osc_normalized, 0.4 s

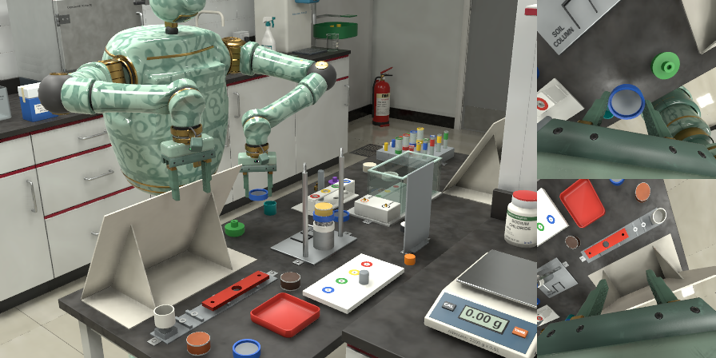R 502 -343 278, 0 0 -100, -25 -97 0, 67. L 325 67 101, 0 0 -100, -74 -68 0, 56. Base. Camera 1520 -1208 794, -63 69 -35, 75 66 -3

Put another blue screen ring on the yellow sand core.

[0.000, 0.000, 0.000, 0.000, 0.000, 0.000, -0.21, 0.480, -0.061, 0.315, 0.006, -0.007, 0.456, 0.23, 0.000, 0.000, 0.000]
